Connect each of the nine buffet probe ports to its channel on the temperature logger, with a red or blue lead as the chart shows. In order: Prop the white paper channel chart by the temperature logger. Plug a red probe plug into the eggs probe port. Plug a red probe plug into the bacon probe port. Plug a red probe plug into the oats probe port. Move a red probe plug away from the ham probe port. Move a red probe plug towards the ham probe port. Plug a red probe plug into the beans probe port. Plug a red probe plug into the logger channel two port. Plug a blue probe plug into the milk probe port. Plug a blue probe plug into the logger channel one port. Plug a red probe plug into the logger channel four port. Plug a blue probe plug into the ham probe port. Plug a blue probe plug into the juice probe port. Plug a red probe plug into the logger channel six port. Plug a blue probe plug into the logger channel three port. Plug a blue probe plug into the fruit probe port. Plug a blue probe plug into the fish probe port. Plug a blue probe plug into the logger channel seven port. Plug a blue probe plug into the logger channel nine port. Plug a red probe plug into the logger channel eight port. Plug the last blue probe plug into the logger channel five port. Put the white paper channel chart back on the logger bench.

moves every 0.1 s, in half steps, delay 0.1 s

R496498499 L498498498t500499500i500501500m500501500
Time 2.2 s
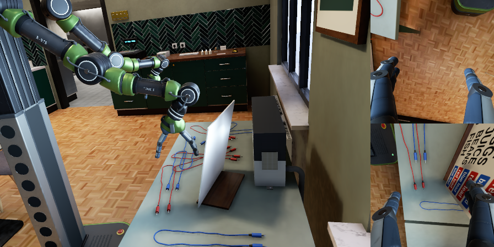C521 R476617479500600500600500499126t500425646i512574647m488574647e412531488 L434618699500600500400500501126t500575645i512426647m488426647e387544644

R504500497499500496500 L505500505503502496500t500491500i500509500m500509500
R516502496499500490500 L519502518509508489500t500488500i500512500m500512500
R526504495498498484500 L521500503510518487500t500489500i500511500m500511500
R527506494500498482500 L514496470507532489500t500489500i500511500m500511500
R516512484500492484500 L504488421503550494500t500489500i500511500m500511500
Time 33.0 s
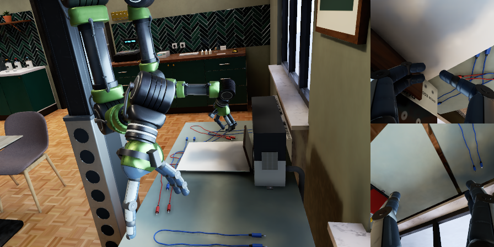C521 R473589364513599492563498578126t500425646i512574647m488574647e433564451 L534637565514599501445507583025t500521630i512480631m488480631e452564563

hold
hold
hold
hold
hold
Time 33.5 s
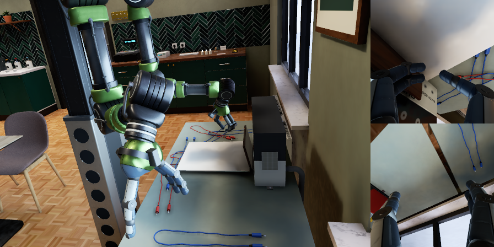C521 R473588365513599491563498578126t500425646i512574647m488574647e433564451 L533637566514599501445507583025t500521630i512480631m488480631e452564563

R498502500 L498502500
R496514503e500514500 L496514501e500514500
R496530503e500532500 L496530503e500532500
R496544503e500548500 L498544502e500548500
R498544500e502550498 L500546502e500550500
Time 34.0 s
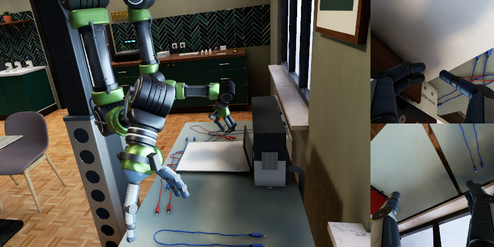C521 R473591365513599491563498578126t500425646i512574647m488574647e433566451 L533640566514599501445507583025t500521630i512480631m488480631e452566563

R500534500e502538498 L500534500e500538500
hold
hold
hold
hold
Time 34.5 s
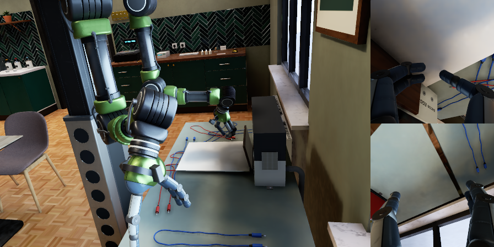C521 R473597364513599491563498578126t500425646i512574647m488574647e433573451 L533645566514599501445507583025t500521630i512480631m488480631e452573563

L496532503
L495564503
L495580503
L495576503
L495556503
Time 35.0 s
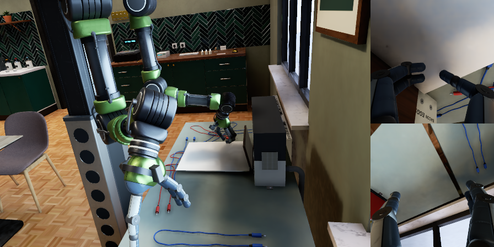C521 R473597365513599491563498578126t500425646i512574647m488574647e433573451 L533654566514599501445507583025t500521630i512480631m488480631e453573562

L495536503
L496518501
L498508500
hold
hold
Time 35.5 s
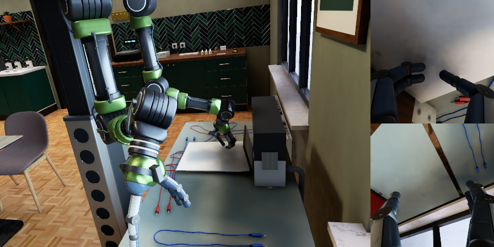C521 R473597365513599491563498578126t500425646i512574647m488574647e433573451 L533661566514599501445507583025t500521630i512480631m488480631e455573562

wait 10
R505500527498494500500t500508500i500492500m500492500 L498474502
R518504558496486503500t500512500i500488500m500488500 L498448509500502500500
R530510598493476504500t500511500i500489500m500489500 L493422536500506500500
R540512627491468506500t500510499i500490499m500490499 L489408569502510500500
R547514646489464504500t500511500i500489500m500489500 L485398599502512500500
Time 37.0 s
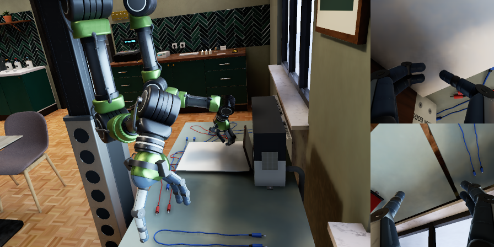C521 R477598374512599490556501583107t500437646i512561647m488561647e427573459 L532653569514599501446507584025t500521630i512480631m488480631e450573563

R549516655489460504500t500511500i500489500m500489500 L484392615504514499500
R550518659489458504500t500512500i500488500m500488500 L484388624504516499500
R552520659489458504500t500511500i500489500m500489500 L482388626506516499500
R552520657488458502500t500511500i500489500m500489500 L482386626506516499500
R550520657488456500500t500511500i500488500m500488500 L482386626506516499500
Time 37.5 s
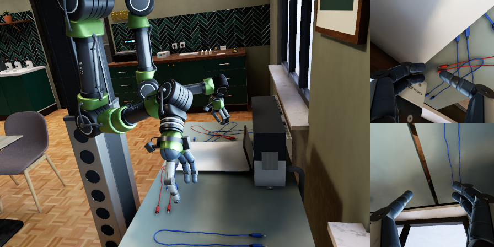C521 R487601405512598484532511594072t500455646i512544647m488544647e408570463 L530631592515599501455506589025t500521630i512480631m488480631e444572561

R550522659488456500500t500511500i500489500m500489500 L482388626506516501500
R550522659488454500500t500509498i500493499m500493499 L482388626506518501500
R550522659487454498500t500503500i500497500m500497500 L482390624506516501500
R553522661487454498500t500508499i500494499m500494499 L483394620506516499500
R551524661487454496500t500518496i500485497m500485497 L485410601504514499500
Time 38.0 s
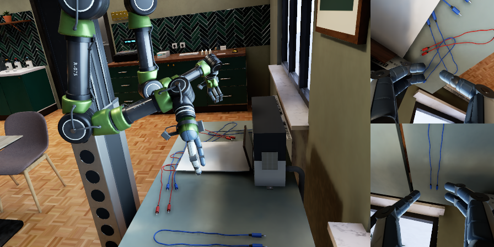C521 R497605433516597479504520598048t500467645i512532646m488532646e404569451 L527611614515599501465504594025t500521630i512480631m488480631e449573561

R551524661487452496500t500499500i500499500m500499500 L487430578504510499500
R551524661487450495500i500504501m500504501 L491456549
R549524662487450495500
R548524660486450493500t500496501 L495490507
R548526660488448492500i500502500m500502500 L496496501
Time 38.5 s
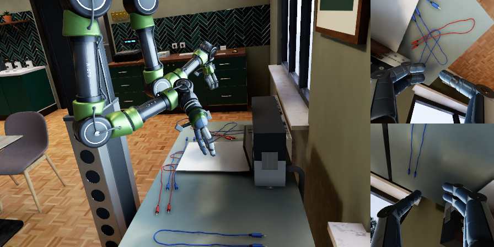C521 R508610468527593476471532590044t500468645i512530646m488530646e421572446 L525598630516599502471502596025t500521630i512480631m488480631e456573565

R548526660488448490500
R548528660488446490500
R548528660489444488500
R548528660489444488500
R548528658491442485500
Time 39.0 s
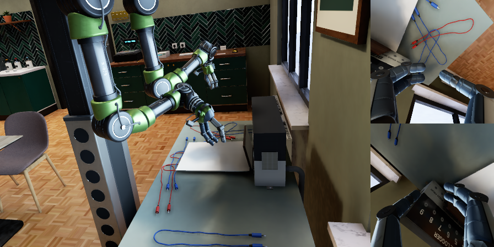C521 R519616500542589480443543570047t500467646i512531646m488531646e433573457 L525597630516599503471502596025t500521630i512480631m488480631e456573565

R548528658491440484500
R547530656493438483500
R547532656494438481500
R546532650496438480500
R544532640498440480500
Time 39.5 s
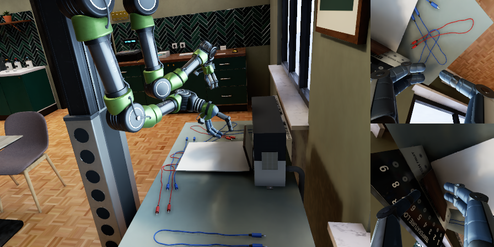C521 R528621528555583492427553543047t500467646i512531646m488531646e439571468 L525597630516599503471502596025t500521630i512480631m488480631e455573565

R542530610499450486500
R542530575500464490500
R542528538501478494500
R543528512
R542530498
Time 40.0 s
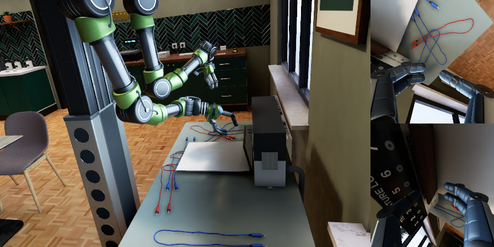C521 R537628549563577509423561519047t500467646i512531646m488531646e445569478 L525597630516599503471502596025t500521630i512480631m488480631e455573565

R541528492
R537526491
R533522491
R523516493
R515510495
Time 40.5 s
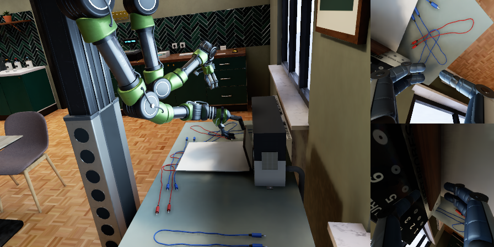C521 R545633549563577511423561517047t500467646i512531646m488531646e450567482 L525597630516599503471502596025t500521630i512480631m488480631e455573565

R507504496
hold
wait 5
R497498496 L497498496
hold
hold
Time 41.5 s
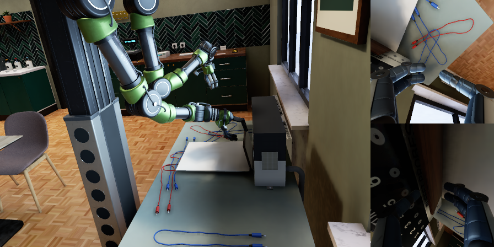C521 R548635548563577511423561517047t500467646i512531646m488531646e452566483 L525597630516599503471502596025t500521630i512480631m488480631e455573565

R497498496 L497496496
hold
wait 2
R505514497
R513530495
R517544495
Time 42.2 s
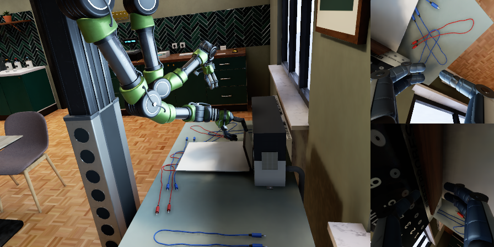C521 R548635548563577511423561517047t500467646i512531646m488531646e452566483 L525597629516599503471502596025t500521630i512480631m488480631e455573565

R515550495
R511552496
R507548496
R504534497
hold
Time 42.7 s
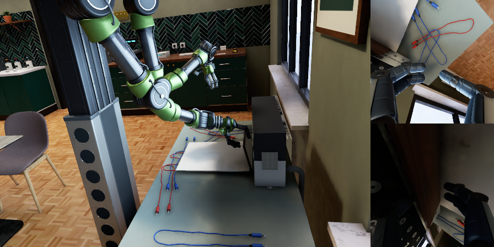C521 R551645547564576511423562517047t500467646i512531646m488531646e459561491 L525597630516599503471502596025t500521630i512480631m488480631e455573565

hold
hold
hold
hold
R498496498t500505500i500495500m500495500
R500494498
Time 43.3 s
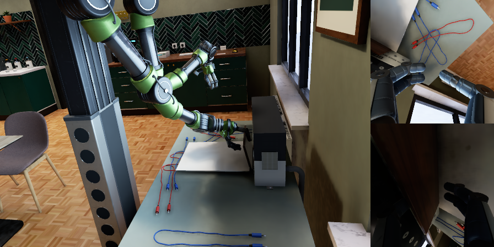C521 R551648547563577511423561517047t500467646i512531646m488531646e462558494 L525597629516599503471502596025t500521630i512480631m488480631e455573565

R502492498t500505500i500495500m500495500
R501490496t500499500i500495500m500495500
R501490496t500498500i500495500m500495500
R502490498t500498500i500495500m500495500
R502492498i500495500m500495500
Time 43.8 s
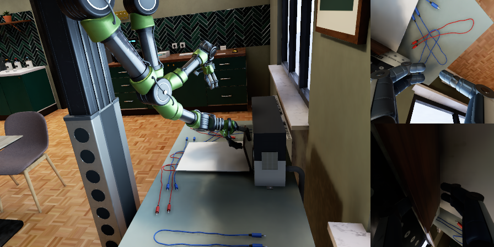C521 R552646547563577511423561517036t500470646i512523646m488523646e461559492 L525597629516599503471502596025t500521630i512480631m488480631e455573565

R502492498i500495500m500495500
R501492496i500495500m500495500
R502492498i500495500m500495500
R502490498i500495500m500495500
R502490498i500495500m500495500
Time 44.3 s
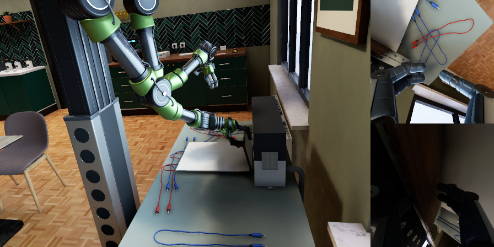C521 R553645547563577511423561517029t500470646i512516646m488516646e460560491 L525597630516599503471502596025t500521630i512480631m488480631e455573565

R502490498i500495500m500495500
R502490498i500495500m500495500
R502492498i500498500m500495500
R504492497i500500499m500495500
Rt500501500i500498499m500499500
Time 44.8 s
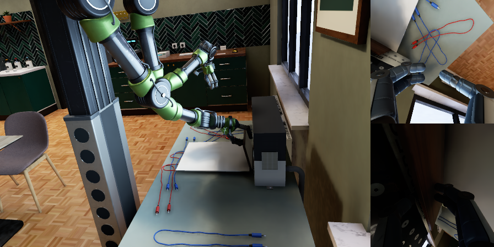C521 R553644547563577511423561517024t500470646i512512647m488510647e460561490 L525597630516599503471502596025t500521630i512480631m488480631e455573565

Rt500510498i500491497m500493497
Rt500521493i500483493m500484492
Rt500531486i500475487m500476486
Rt500526486i500475486m500476486
R500494498t500527486i500473486m500474486
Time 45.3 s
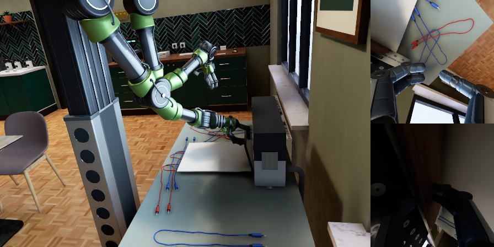C521 R553644547563577511423561517008t500482643i512508645m488505645e460561490 L525597630516599503471502596025t500521630i512480631m488480631e455573565

hold
hold
Ri500473485m500475485
hold
hold
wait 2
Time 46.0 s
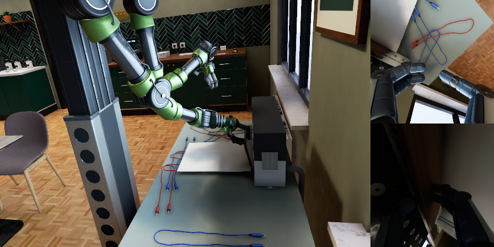C521 R553644547562578511422560517007t500482643i512507646m488505646e460561489 L525597630516599503471502596025t500521630i512480631m488480631e455573565

R494478499
R486460501
R480442504
R474434503 L495498497
R470432504500500502500
R470438504502500510500
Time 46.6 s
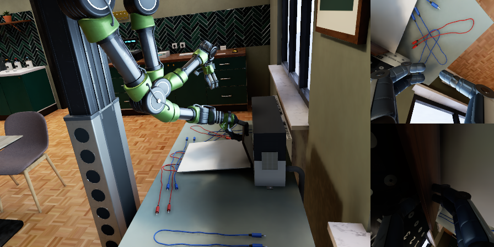C521 R551636547563577511422560518006t500482642i512506646m488504645e453566483 L525597629516599503471502596025t500521630i512480631m488480631e455573565

R470448502505500517500
R474460501507500523500
R478470500507500525500t500524488m500474485
R482478500507500527500
R482482500507500527500i500474484m500473483
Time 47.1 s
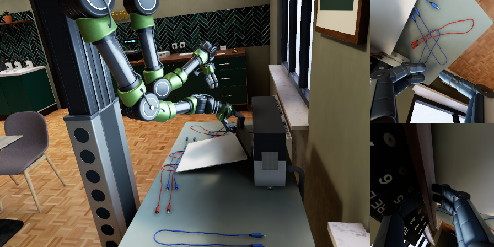C521 R546629548553584513416550519004t500484641i512506646m488505646e450568478 L525597629516599503471502596025t500521630i512480631m488480631e455573565

R481484498507500527500
R483484497507500527500
R483486497507500527500t500522490m500472482
R483486497506500529500
R483486497506500529500
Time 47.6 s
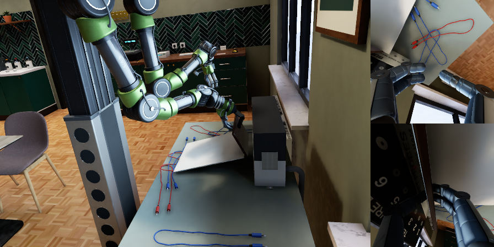C521 R543626548536592517408532521003t500485641i512505646m488505647e450568477 L525597629516599503471502596025t500521630i512480631m488480631e455573565

R485484497508500529500t500520491m500471480
R483484497508500529500
R483486497508500529500
R483486497508500529500t500518493i500473483m500470479
R483486497508500529500
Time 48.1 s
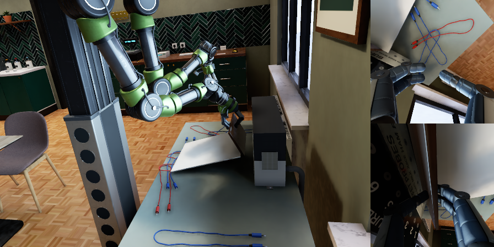C521 R540625547517596521403512522002t500487640i512505646m488506647e453567477 L525597629516599503471502596025t500521630i512480631m488480631e455573565

R485486497508500529500
R487486496507500527500t500516494i500473482m500468478
R489486498507500523500
R491488498
Rt500515495i500471480m500468477
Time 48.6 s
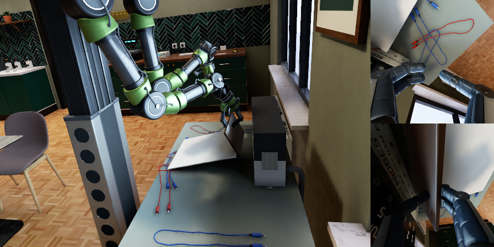C521 R537623547499597525403493522002t500487639i512506647m488507647e456566478 L525597629516599503471502596025t500521630i512480631m488480631e455573565

hold
hold
Rt500514496i500471479
R498494498501500504500
hold
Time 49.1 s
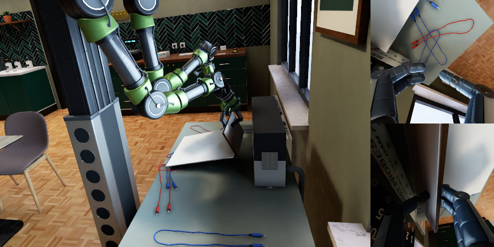C521 R536623547496596526403490522002t500487639i512506647m488506647e457566478 L525597629516599503471502596025t500521630i512480631m488480631e455573565

hold
Rt500514497i500470479m500467476
R495490493501498504500
R491482484500496508500
R483474475498492513500
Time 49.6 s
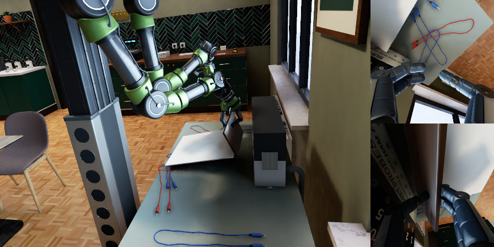C521 R536623547495596526403489521002t500487640i512506647m488506647e457566478 L525597629516599503471502596025t500521630i512480631m488480631e455573565

R477468466499490516500
R467470456497490517500t500513497i500469478m500466475
R456474443499490515500
R446480433498494513500
R438486427500496508500
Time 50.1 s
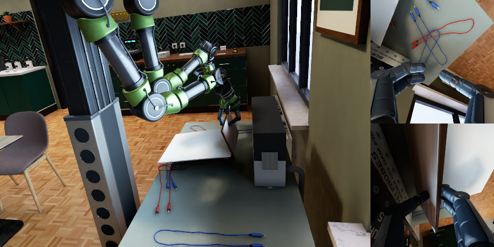C521 R530618539485596523403481516002t500487640i512506647m488506647e454568473 L525597629516599503471502596025t500521630i512480631m488480631e455573565

R434492423t500512498i500469477m500466474
R429496422
R429498420
R429498420
R431498422
